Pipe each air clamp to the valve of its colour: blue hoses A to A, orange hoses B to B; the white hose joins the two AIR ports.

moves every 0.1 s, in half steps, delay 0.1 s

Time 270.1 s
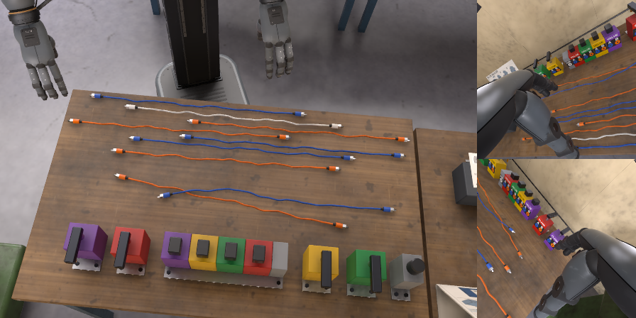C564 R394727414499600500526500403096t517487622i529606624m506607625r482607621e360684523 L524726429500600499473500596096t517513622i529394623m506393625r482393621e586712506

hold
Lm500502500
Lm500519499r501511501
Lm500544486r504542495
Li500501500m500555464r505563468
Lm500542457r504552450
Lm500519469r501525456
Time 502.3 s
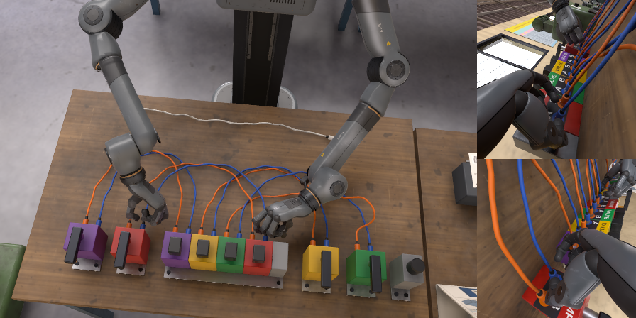C564 R442795340468569435595525480015t517525607i526568609m506544575r487540567e414730459 L527795331463565434583555508015t517476608i526432609m506456575r487459566e611748436

R488478600491542493500 L547474580505466494500
R484486599487550490500 L550480582507458491500
R481488596486552489500e498564613 L551484580507454491500
R477490598485554491500e511566613 L553488582506452489500
R475492600485556491500 L553492585506452489500
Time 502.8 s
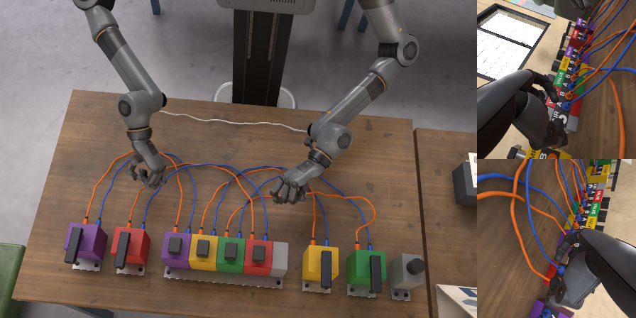C564 R439788368451566444582515445015t517524607i526568609m506544575r487540567e406737487 L543788354489571430580548536015t517476608i526432609m506456575r487459566e623761465

R474494599485556491500 L553496585507454488500
R473500600486556492500 L552500583509454489500e460532601
R473504600486556492500 L550502582507452491500e456526595
R473504600486556492500 L549504584507452491500e452520592
R471508602486554492500 L548508585509454489500
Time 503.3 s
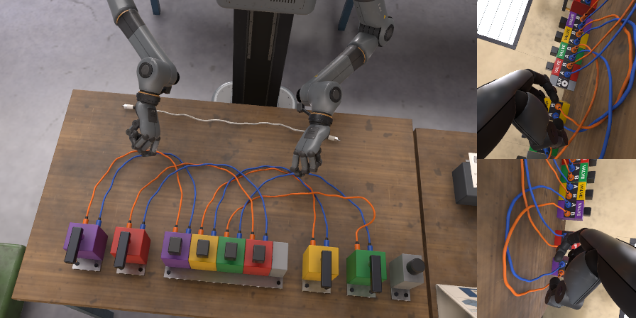C564 R433786393435565462551500414015t517524607i526568609m506544575r487540567e415751514 L558786374521575437564538567015t517476608i526432609m506456575r487459566e614772494

R470512601486554492500 L548512585509454489500
R471518599487556490500 L547516582509452489500
R472522598487556490500e564514570 L547522582509452489500
R474532596489556491500e565510563 L545534578509454489500
R474540592489554491500e564508555 L540544572509456489500
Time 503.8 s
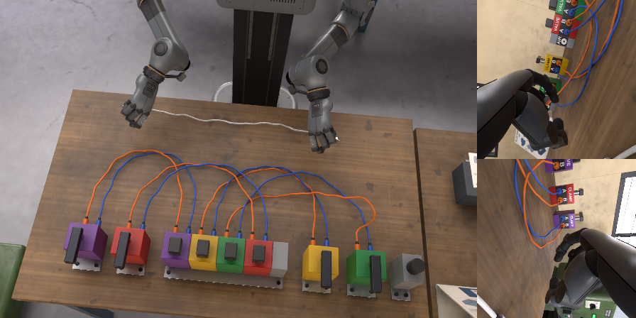C564 R426789421429569487504484401015t517524607i526568609m506544575r487540567e431757537 L573789398552575459532528591015t517476608i526432609m506456575r487459566e602773516

R481544566492538494500 L526544551506468492500
R490540535497520498500 L510540526502484497500
R497526513 L501528508
hold
hold
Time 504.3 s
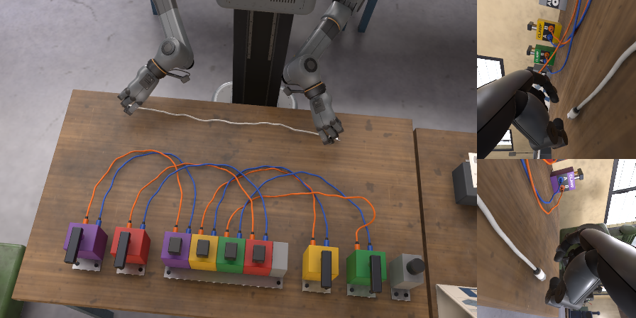C564 R421799438431572505470477407015t517524607i526568609m506544575r487540567e441758545 L582799412565573479507523597015t517476608i526432609m506456575r487459566e597771523

hold
R499502502 L499500502
hold
hold
R501498506 L499500504 B502500500
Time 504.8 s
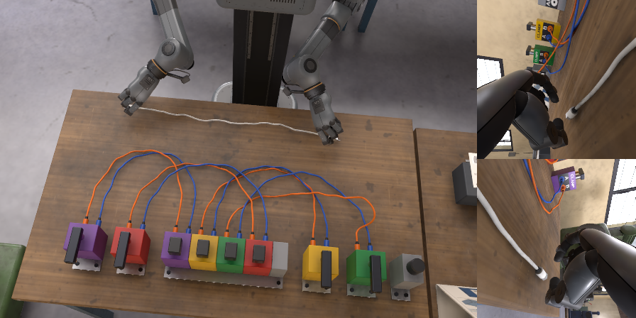C564 R421799439431572505470478407015t517524607i526568609m506544575r487540567e441758545 L581799413565573479507522597015t517476608i526432609m506456575r487459566e597771524

R501498511 L501500511 B505500500
R502500514 L502500514 B507500500
R501500516 L502500517 B509500500
R501500521 L503500522 B512500500
R503500525 L503500525 B514500500
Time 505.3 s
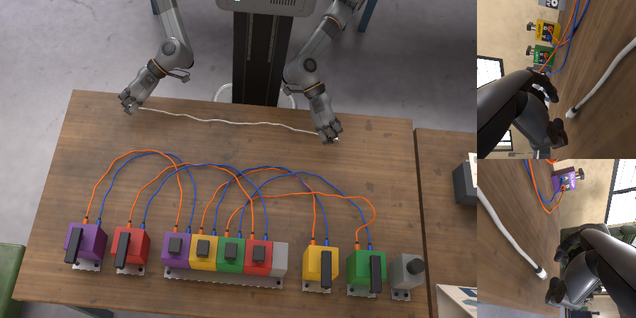C564 R421799439431572505470478407015t517524607i526568609m506544575r487540567e441756546 L581799413565573478507522597015t517476608i526432609m506456575r487459566e598770524

R505502526 L503500525 B514500500
R504500528 L504500528 B515500500
R502498530 L503500532e517482521 B515500500
R502500530 L502500530 B515500500
R502500530e498472522 L504500528 B515500500
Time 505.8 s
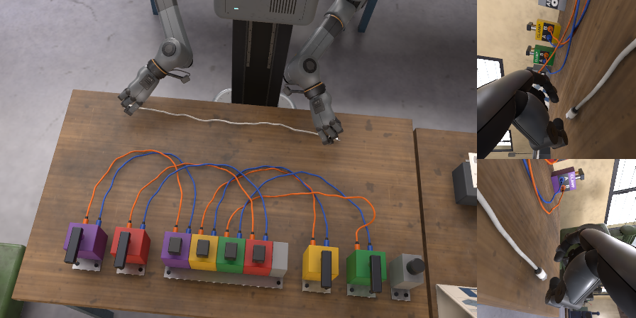C564 R421799439431572505470478407015t517524607i526568609m506544575r487540567e441750544 L581799413565573478507522597015t517476608i526432609m506456575r487459566e600765522

R502500527 L502500524 B513500500
R501500521 L501500521 B512500500
R502500520 L501500521 B510500500
R502500517 L502500517 B508500500
R501500511 L503500510 B505500500
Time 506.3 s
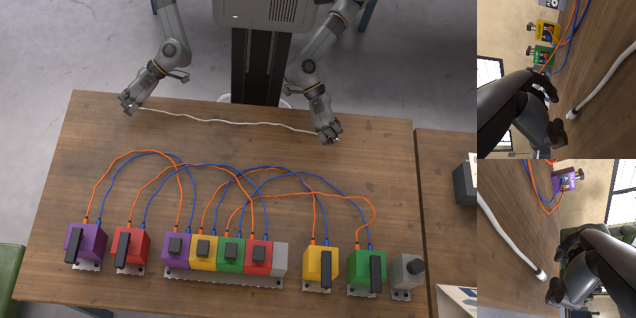C564 R421799438431572505470478407015t517524607i526568609m506544575r487540567e441744542 L581799412565573478507522597015t517476608i526432609m506456575r487459566e602761520

L502500507 B503500500
hold
R499500502
hold
hold
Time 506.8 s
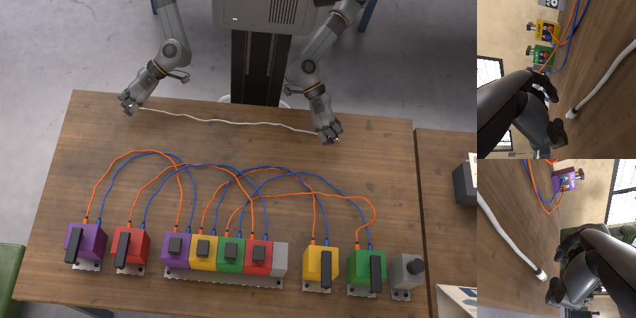C564 R421799438431572505470478407015t517524607i526568609m506544575r487540567e441743542 L581799412565573478507522597015t517476608i526432609m506456575r487459566e603759520

hold
R499518502500496500500t500505500i499495500 L499518502500506500500t500495500i499505500
R499536502500492500500 L497534500500512500500
R499538502i499495500 L497538500500510500500i499505500
R500532500i499495500 L500532500i499505500
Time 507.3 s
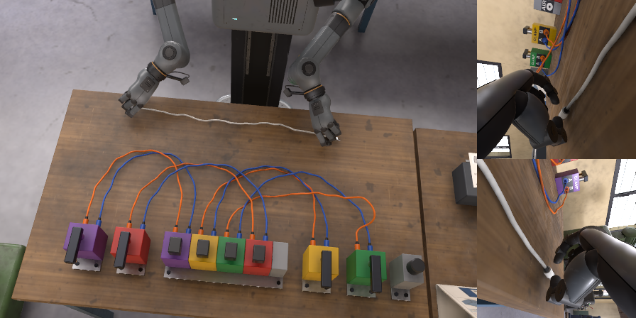C564 R421804439431572503473478406009t517528608i525564609m506544575r487540567e441743542 L581804412564573475512522597009t517472608i526436609m506456575r487459566e605759519

R500522500t500501500i499495500 L500520500500502500500t500499500i499505500
Rt500501500i499495500 L500508500t500499500i499505500
Rt501502501i499495500 L500508500t501498501i499505500
Rt501503501i499495500 Lt501497501i499505500
R499510502501498498500t501504500i499495500 Lt501496500i499505500
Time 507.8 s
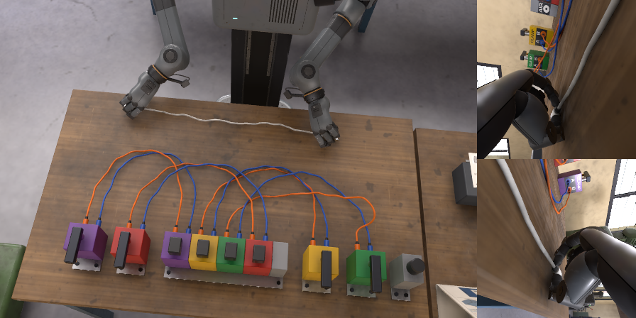C564 R421806438431572502474477406005t516530607i525560609m506544575r487540567e441744541 L581807412564572474514523596004t516470607i525441609m506456575r487459566e606759519

R500508503t501504500i499495500 L500506503t501501500i499505500
R507500501t502502498i500497498 L500500503t502495497i500506497m500500499r500500499
R518488494t502509495i499491494m500500497r500500498 L500490500t502488494i499512492m500500497r500500497
R541470476502494501500t503515492i499485490r500500497 L504472485501506498500t503481491i499515489
R564458456503484502500t502513494i499488493m500500497e497526478 L509458469500514500500t502486494i499511492m500500497r500500497
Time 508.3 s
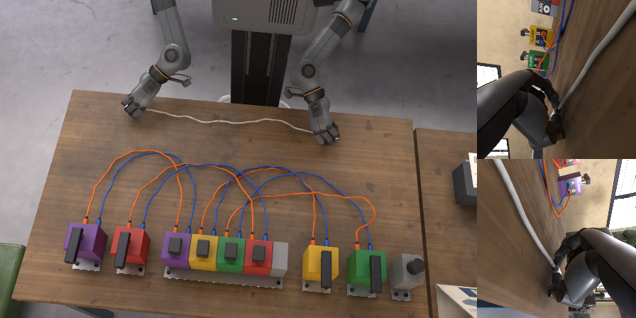C564 R423805437431573501475478406001t517533607i525557609m506544573r487540566e441744541 L581805412564573474514522596001t516468607i525444609m506456573r487459564e606759519

R581460441506476505500t502508497i500492496m500500497r500500497e491538465 L520458455500522500500t503492497i500507495m500500497r500500497
R590466433508468506500t502506498i499493496m500500497r500500497 L527464445500528500500t504492497i500508495m500500497
R592472430508464506500m500500497 L531470441500530500500t504490496i499510493m500500497r500500497
R594476428508462506500t502508496i499491494m500500497r500500497 L533472437500532500500t503488495i499512492m500500497
R592480427508464506500t502510495i499490493m500500497 L533476437500532500500t504487494i499513491m500500497r500499497
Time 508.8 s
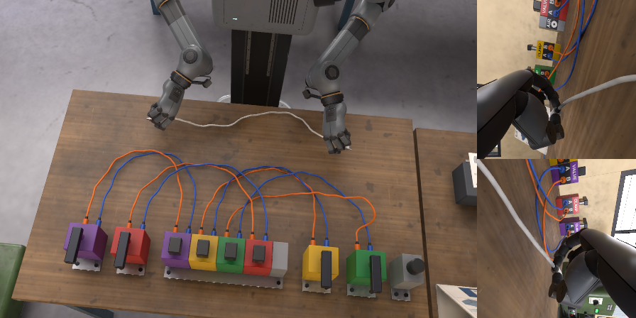C564 R446795420429569487501483401001t516533607i525557609m506544569r487540561e441755531 L587795398556573460536522591001t516467607i525444609m506456568r487459560e616756514

R592482427506464505500t503512494i499488492m500500497r500501497 L533480437498532499500t504485493i499515490m500500497e571468451
R592484427506464505500t503514494i499487491m500500497 L533482437499530502500t505484492i499516489m500500497r500499498e571460448
R593484426508462506500t504515493i499485490m500500497r500501498 L535484436499530502500t504486493i499514490r500499498
R592486424508462506500t504516492i499484489m500501498r500501498 L535486436500532500500t504489495i499512492m500499498
R590488426506464505500t505517492i499483489e515536405 L536488437500532500500t504487494i499513490r500499499
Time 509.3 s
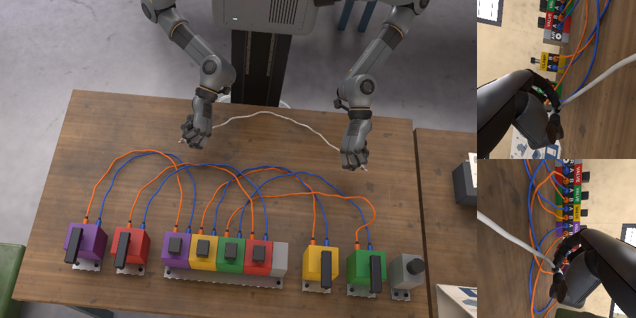C564 R471791400432566469535492407001t515534607i525557609m506544564r487542558e444770511 L596790380542572446560522577000t515467607i525444609m506456564r487458557e635747501

R592488424508464503500r500501499 L538488435500530500500t505485493i499515489
R593490423509462505500 L536490434500530500500i499516489
R593490423508462506500 L535490436500530500500t504489495i499512491
R590492423506464505500i499482487 L535490436500530500500t504488495i499513491
R589492422508464503500 L536492434499532502500t504492497i500509494
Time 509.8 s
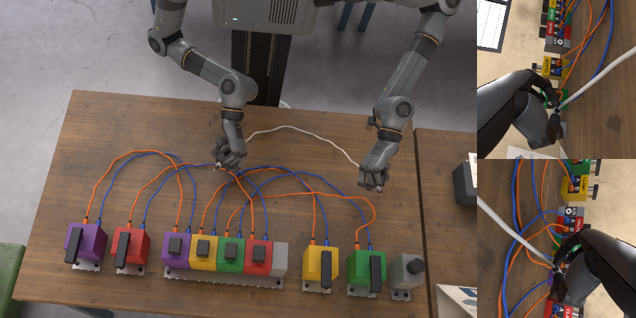C564 R496788378441565452564501423000t515534607i525557610m506545563r486543556e450777484 L605787362525572436580522556001t515467607i525444609m506455563r486457556e647733484

R586494422509464505500 L536494434499532502500t503495498i499507495
R587494421509462505500 L534494433500530500500t503494498i499508495
R588496419508462503500e513470391 L534494433500530500500
R585496419508464503500e506456385 L533496435500530500500t503491497i499510494
R581498419509464505500e507442384 L532496433500530500500t502493498i499508495
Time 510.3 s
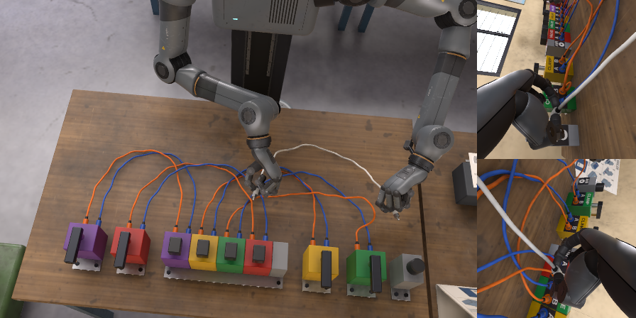C564 R521786356456566439586511449000t515534607i525557610m506545563r486543556e458774456 L614786344506572431592522531001t516467607i525444609m506455563r486457556e651723465

R579500415509464505500e513434389 L528496431500532500500t502491496i499510493
R572502414508466503500e512422393 L524500433500530500500t502493497i499508494
R548504431504476501500e512436423 L515502448500518500500t503491496i499510493
R521504453e507456455 L505500468500508500500t503492497i499509494
R505502481 L500498487t502494498i499507495
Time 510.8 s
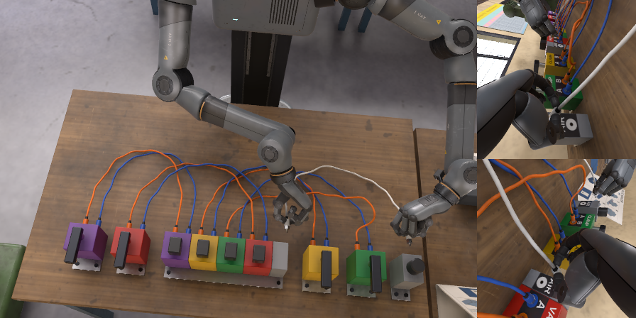C564 R539786337469568433595518474000t515534607i525557610m506545563r486543556e462757428 L619786329490572432597522509001t516467607i525444609m506455563r486457556e645725443

R498498496
Rt506515493i499483488
Rt505510496i499487491m500500499
Rt505507498i499490494
hold
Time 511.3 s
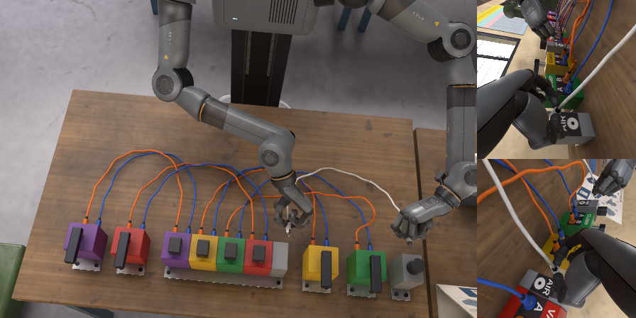C564 R540787334470568433595517475001t515534607i525557610m506545563r486543556e462754426 L619786327489572432597522508001t516467607i525444609m506455563r486457556e643726441

hold
hold
hold
R494512498503500500500 L500512500506500499500
R491524495504500501500 L501524498508502499500
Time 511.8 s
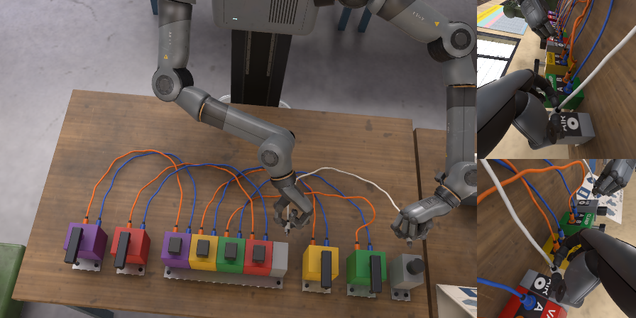C564 R539787334471569433595517475001t517533608i525556609m506545563r486543556e462754426 L619786327489572432597522509001t516467607i525444609m506455563r486457556e643726441

R485534493506502499500 L498536496511502499500
R483538492506502499500 L499540492514502498500
R485534486506502499500 L498538486511502499500
R488526480 L499530482508500499500t502493498i499508495
R494514482 L499518484t502494498i499507495
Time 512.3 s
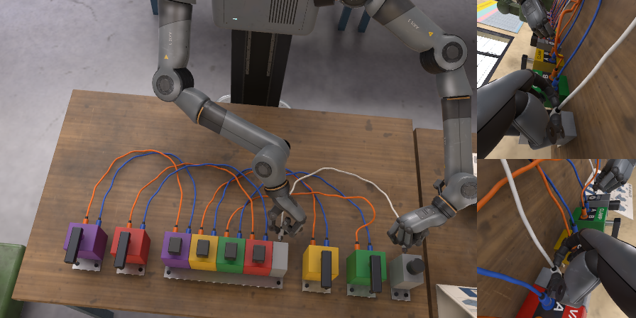C564 R536796331470572437595518474001t517533608i525556609m506545563r486543556e463755426 L619796325489579440597520509001t516467607i525444609m506455563r486457556e638730434

R497504488 L499504489
R499498492 L499498492
R498498493 L498500493497500500500
R498498493494498501500t501509496i499490493m500500501 L499500494486500502500
R498500496492496501500t501511495i499488492 L501498496478500503500t502493498i499508495
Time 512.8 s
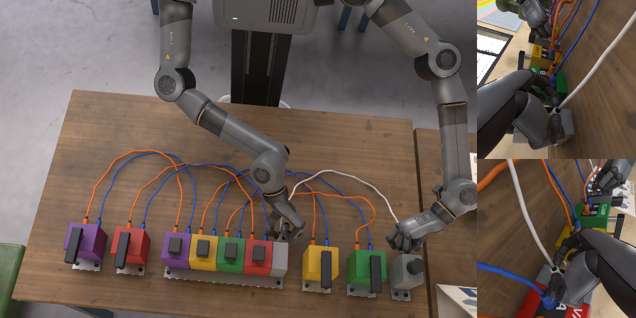C564 R535797329470572437595517474002t518532608i525556609m506545563r486543556e464754425 L618797322489579439597521509002t517467607i525443608m506455563r486457556e635732430

R497502498492496501500t501513494i499487491 L502498497483500502500t502491497i499510494
Rt502515493i499486490 L502498497493500499500t502493498i500509495
R498500496500500500500t503517492i499484488 Lt502491497i499510494
Rt503518491i499483487 Lt502489496i499512493
Lt502487495i499513491
